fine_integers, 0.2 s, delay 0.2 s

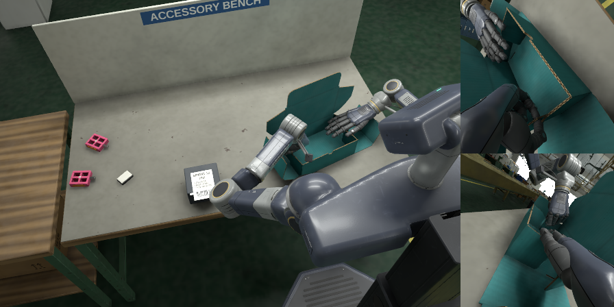R 519 -140 14, -13 36 -92, -13 92 38, 27, tips 49 106 74, 26 143 97, 4 153 102, -17 145 97, -40 123 85. L 492 112 43, 22 39 -89, -34 89 31, 0, tips 19 -37 106, 19 -52 107, 7 -45 63, -10 -43 56, -22 -42 51. Base. Camera -312 444 1172, 60 -8 -79, -22 -97 -6
51925,-13988,1424,2285,-29756,-5744,2715,4883,10585,7379,2628,14293,9717,444,15308,10192,-1724,14515,9725,-3986,12252,8543,49205,11200,4324,-4311,27705,5240,0,1918,-3690,10598,1931,-5225,10708,675,-4533,6285,-1010,-4343,5560,-2214,-4195,5088,0,0,0

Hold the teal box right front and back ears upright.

52180,-13954,1023,2623,-30697,-5943,2915,4877,10385,7777,2633,14294,9714,438,15310,10188,-1720,14528,9710,-3989,12238,8514,49368,11348,4070,-4314,27755,5397,0,1938,-5773,9107,2317,-3320,9321,676,-4497,6290,-1020,-4369,5536,-2160,-4159,5088,-5,-9,-2
